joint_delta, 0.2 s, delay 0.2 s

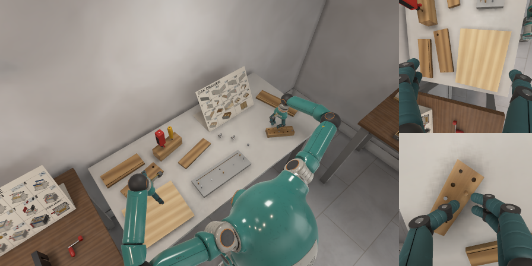R joints 65 103 -66 84 109 -67 -6, 429 -579 80, 4 4 -100, 100 4 4, 18, tips 0 -18 146, 12 16 147, -12 17 146. L joints 143 109 -98 117 116 -83 37, 420 331 336, 28 -23 -93, -96 -2 -28, 126, tips 0 80 143, 12 -79 144, -12 -79 144. Torso joints 432. Base. Camera -112 448 1403, 48 -36 -80, -61 -79 -2

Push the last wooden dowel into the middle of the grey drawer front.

R533480435486504529494501t500499500i500500500m500499500 L502501502500500498501500t500501500i500500500m500500500 B500500500
